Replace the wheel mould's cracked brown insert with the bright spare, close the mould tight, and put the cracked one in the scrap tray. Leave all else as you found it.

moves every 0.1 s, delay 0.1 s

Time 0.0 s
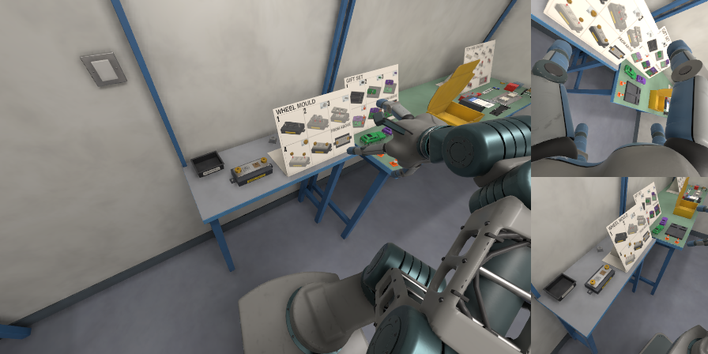C548 R581579352511557582594468509160t500407658i593500658m500593658r407500658e544571245

hold
R500498500
R500491500e500491500
R500483500e500483500
R500477500e501478500
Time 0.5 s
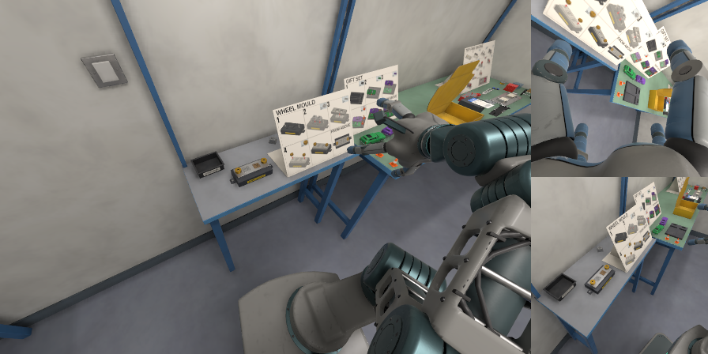C548 R581579352511557582594468509160t500407658i593500658m500593658r407500658e544571245

R500474500e503477500
R500476500e501478500
R500479500e500479500
R500480500e499480500
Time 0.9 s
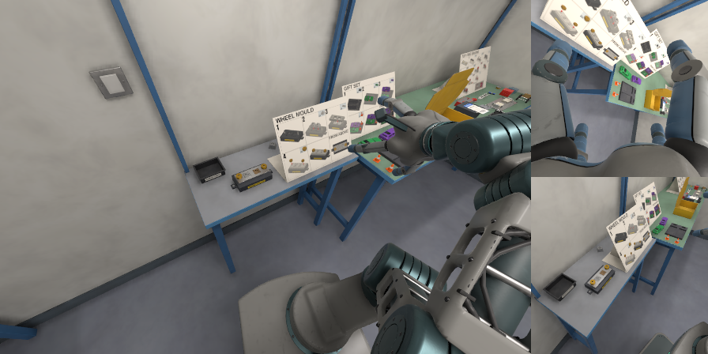C548 R581578352511557581594468509160t500407658i593500658m500593658r407500658e545571245

R500480500e499480500
R500481500e499480500
R500485500e497481500
R500492500e497488500
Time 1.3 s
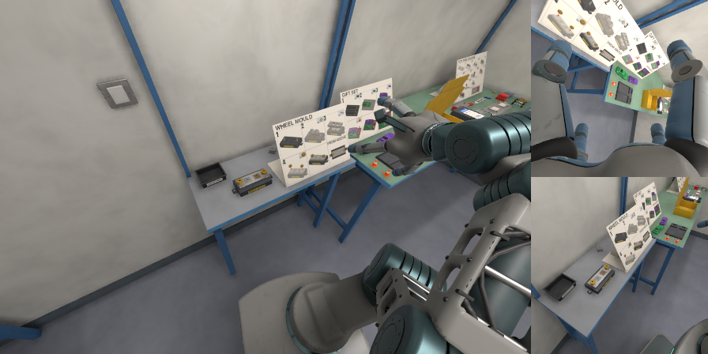C548 R581579352511557581594468509160t500407658i593500658m500593658r407500658e544571245

hold
hold
hold
hold
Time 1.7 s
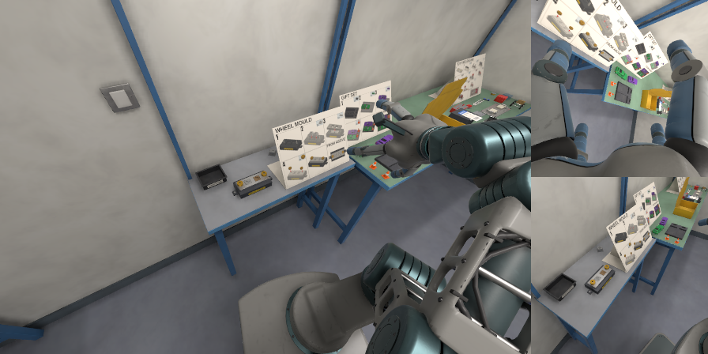C548 R581580352511557582594468509160t500407658i593500658m500593658r407500658e544571245

R495504501499500501500t500503500i497500500m500497500r503500500
R488511502498500501500t500512500i488500500m500488500r512500500
R477520504495500502500
R468528505493500504500t500511500i489500500m500489500r511500500
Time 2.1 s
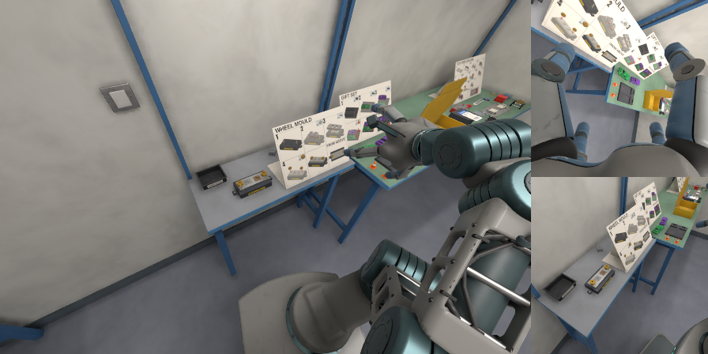C548 R576584353510560579595470511148t500417658i584500658m500584658r416500658e542575246

R460534506492500505500t500511499i490500499m500490499r510500499
R456536506491500505500t500511500i489500500m500489500r511500500
R455537506490500505500t500511500i489500500m500489500r511500500
R455537506489500505500t500512500i489500500m500489500r511500500
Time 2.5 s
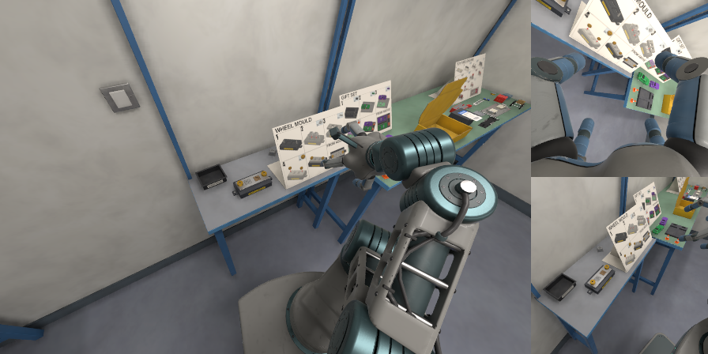C548 R558600355506570571597479513124t500430658i572500658m500572658r428500658e534585250

R455537506490500506500t500512500i489500500m500489500r511500500
R456535506490500505500t500511500i489500500m500489500r511500500e463505517
R466526504493500504500t500512500i489500500m500489500r511500500e445500534
R477517503495500503500t500512500i489500500m500489500r511500500e437497554
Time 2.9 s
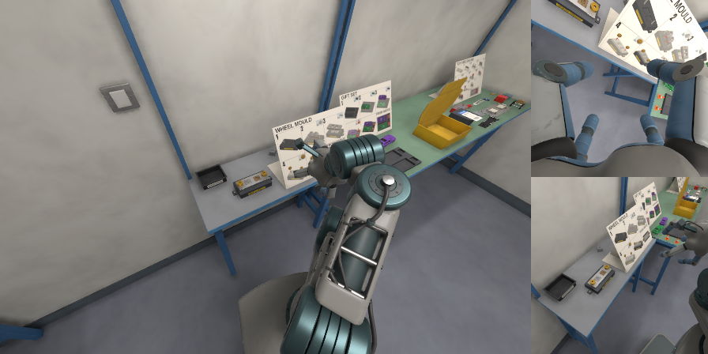C548 R541614356502579562598486514097t500444658i560500658m500560658r440500658e516588259

R485513503496500503500t500512500i488500500m500488500r512500500e446496566
R489509503497499503500t500512500i488500500m500488500r512500500e467496553
R493504501498498503500t500512500i488500500m500488500r512500500e489495527
Rt500513500i487500500m500487500r513500500
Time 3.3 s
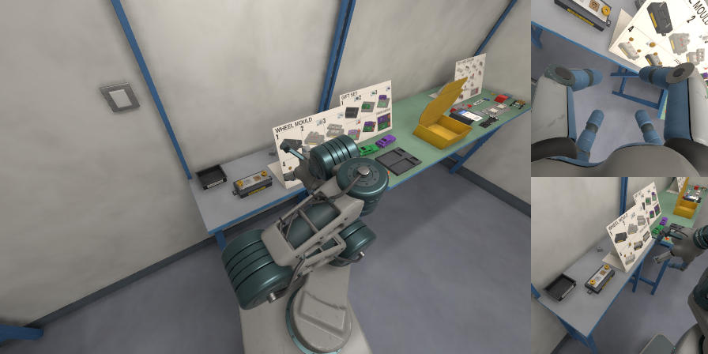C548 R535619357501581558598489514068t500459658i546500658m500546658r454500658e499588278

Rt500506500i487500500m500487500r513500500
Rt500506500i488500500m500488500r512500500
Rt500508498i489500497m500489497r511500497
Rt500503500i497500500m500497500r503500500
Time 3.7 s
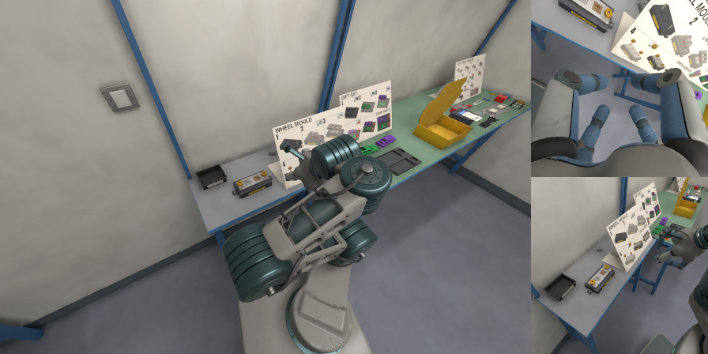C548 R535618357499581558598490515044t500469657i532500658m500532658r468500658e499587279

Ri499500500m500499500r501500500
hold
R499499501500500501500
R497497502500500503500e505494494
R495496503501500506500e511492488
